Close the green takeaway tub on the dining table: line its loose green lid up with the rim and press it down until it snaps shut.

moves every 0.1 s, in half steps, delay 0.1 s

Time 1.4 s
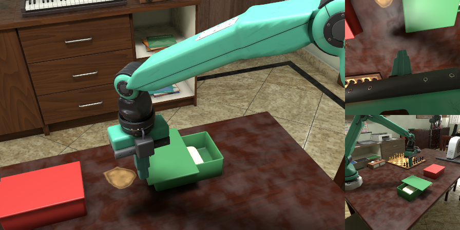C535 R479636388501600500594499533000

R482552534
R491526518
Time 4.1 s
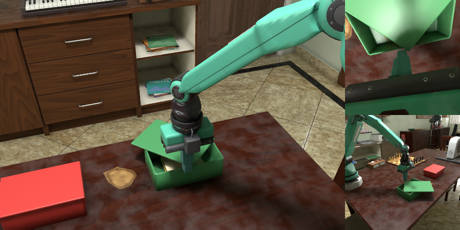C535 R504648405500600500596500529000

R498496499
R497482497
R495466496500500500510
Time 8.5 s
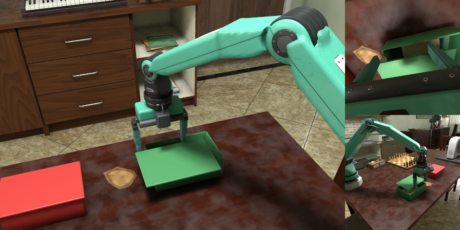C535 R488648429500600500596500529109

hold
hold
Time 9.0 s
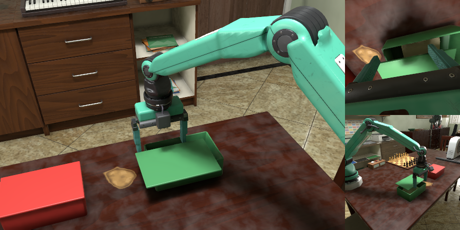C535 R488647429500600500596500529109

R495464479500516500500
R496476455500526500500
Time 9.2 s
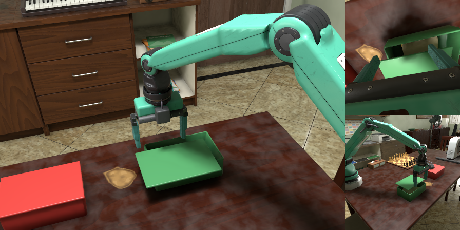C535 R488643429500600500596500527109

R496488438500534500500
R495496429500540500500
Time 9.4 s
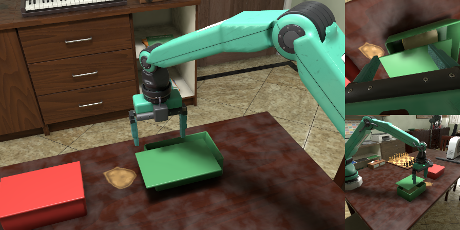C535 R487641425500600500598500519109

R497498426500542500500
R495498425500542500500
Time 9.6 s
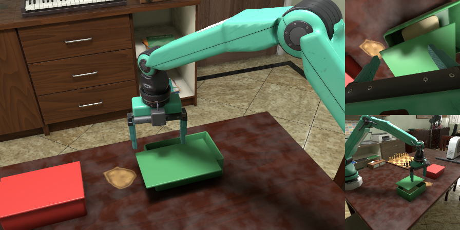C535 R487641418500600500600500507109

R496498423500542500500
R496502423500542500500
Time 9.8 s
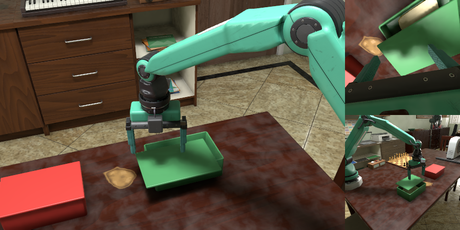C535 R487641412500600500600500495109

R496506421500540500500
R495510429500530500500
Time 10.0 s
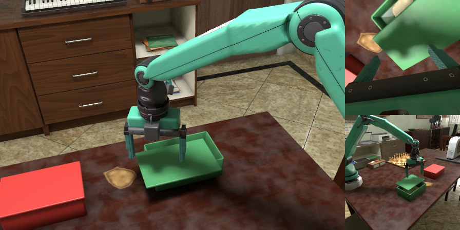C535 R486641405500600500598500482109

R497514443500518500500
R499512465
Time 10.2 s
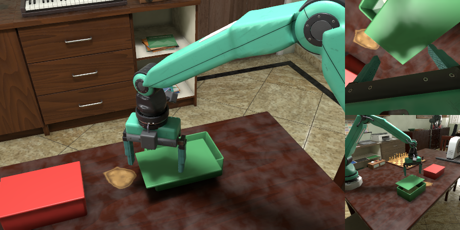C535 R486642399500600500596500473109

hold
hold
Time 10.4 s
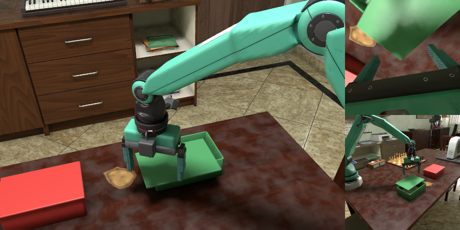C535 R486643396500600500596501472109

hold
hold
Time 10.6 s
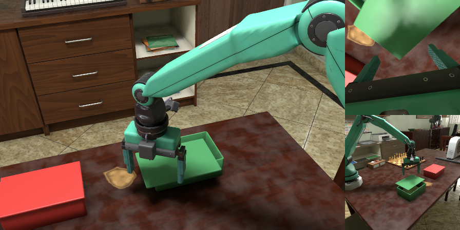C535 R486643396500600500596501472109

R504518500
R510534502
R514540508
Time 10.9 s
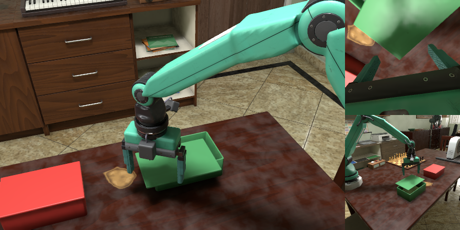C535 R486644396500600500596501472109

R514534514
R512520524500502500500
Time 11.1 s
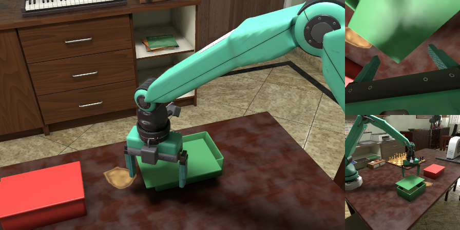C535 R487648397500600500596500472109

R514510531
R512502535
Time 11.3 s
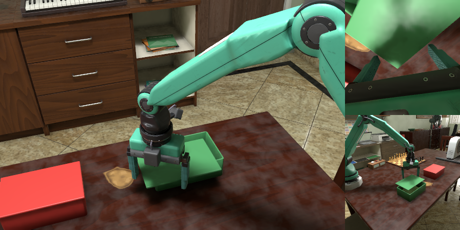C535 R488650399500600500596500471109

R514500536
R512500535
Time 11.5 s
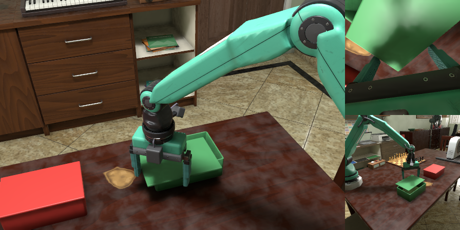C535 R490650402500600500596500471109

R512500535
R511500532
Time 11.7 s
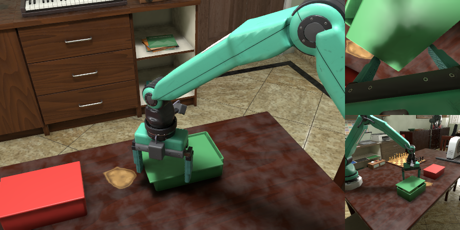C535 R491650405500600500596500471109

R509500525
R507500516
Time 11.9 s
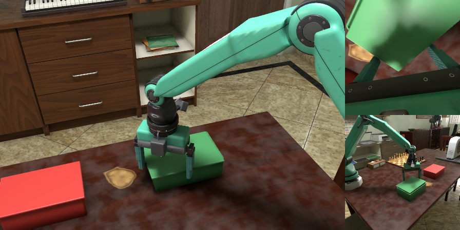C535 R491650407500600500596500471109

R503500508
hold
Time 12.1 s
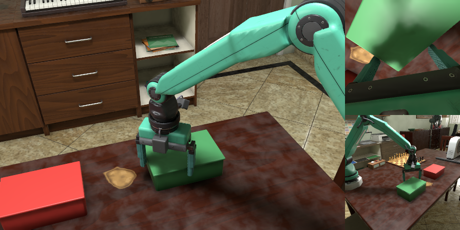C535 R492650409500600500596500471109

hold
hold
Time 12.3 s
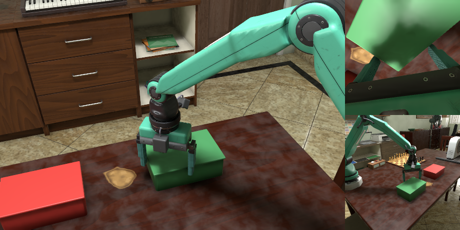C535 R492650409500600500596500471109

R499500502
R499498502
R499484497
R498470493
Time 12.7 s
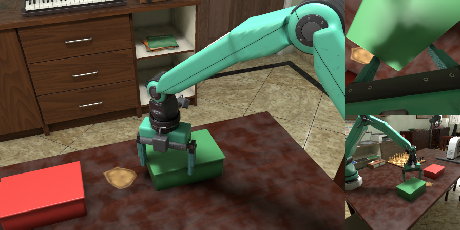C535 R492650409500600500596500471109

R505462504
R517466524
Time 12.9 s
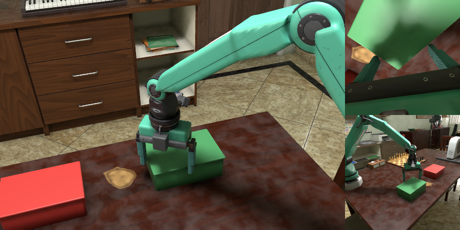C535 R492647409500600500596500471109

R536478551
R550490571
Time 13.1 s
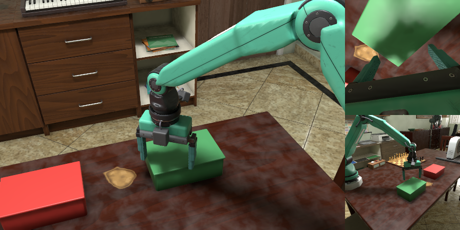C535 R493644411500600500596500471109

R550506569
R540516557
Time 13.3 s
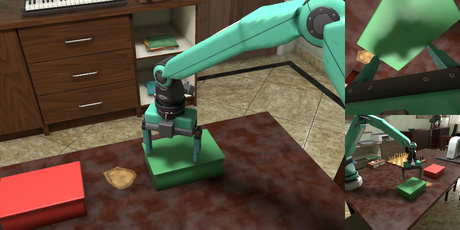C535 R498643417500600500596500471109

R524526533
R511528517
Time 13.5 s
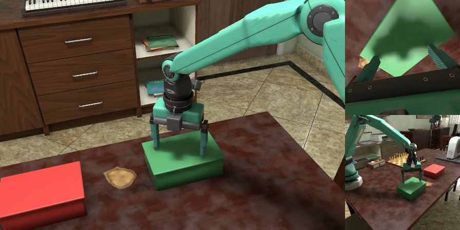C535 R501645422500600500596500471109

R502526505
R500522500
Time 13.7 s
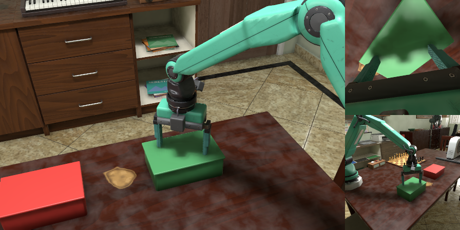C535 R502647423500600500596500471109

R500520500
hold
hold
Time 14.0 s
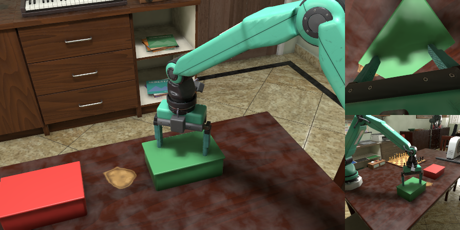C535 R502647423500600500596500471109

R500496500
R503468499
R510428491
R518394481500500500500
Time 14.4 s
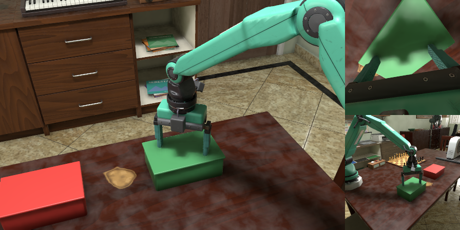C535 R502645423500600500596500471109

R528382472
R532386467
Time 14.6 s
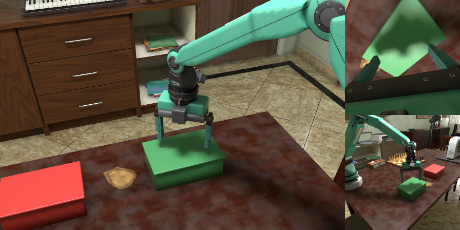C535 R504635421500600500596500471109

R531406471
R524430477
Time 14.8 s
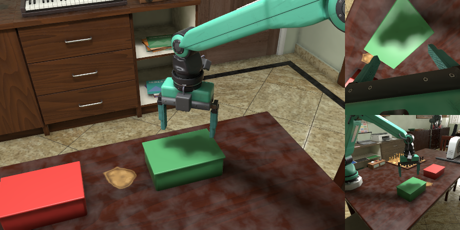C535 R507625418500600500596500471109

R516460487
R507480494
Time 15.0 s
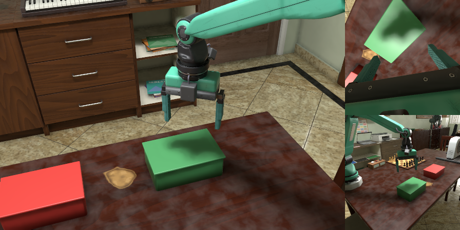C535 R509620417500600500596500471109

hold
hold
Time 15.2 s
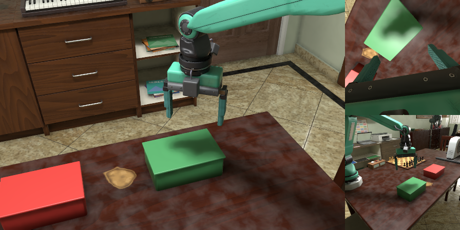C535 R509618416500600500596500471109

hold
hold
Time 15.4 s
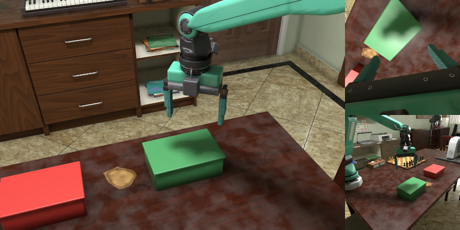C535 R509618416500600500596500471109

hold
hold
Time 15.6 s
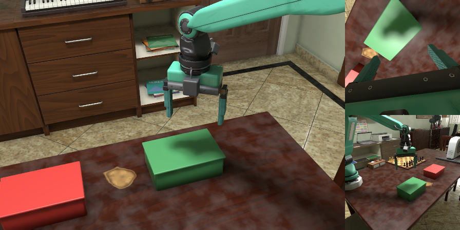C535 R509618416500600500596500471109

hold
hold
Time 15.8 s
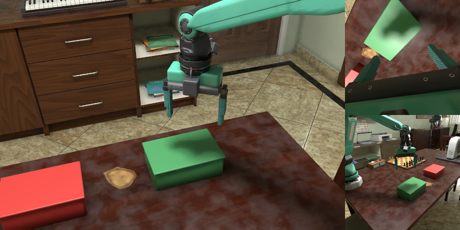C535 R509618416500600500596500471109

hold
hold
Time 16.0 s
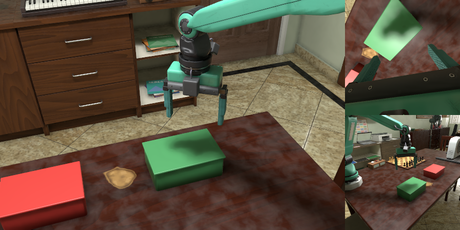C535 R509618416500600500596500471109

done
